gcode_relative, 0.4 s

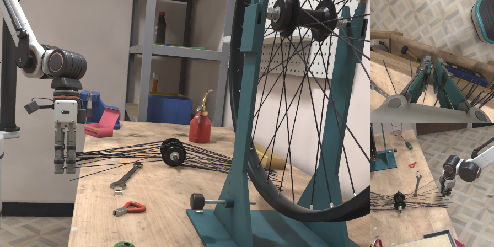R 564 -26 -4, 20 -13 -97, -70 67 -23, 13. Camera 1303 -673 275, -52 84 -15, 84 54 10

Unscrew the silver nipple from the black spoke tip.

G91 G1 X3.2 Y-1.9 Z0.2 A25.7 B23.6 C13.3 S13.0
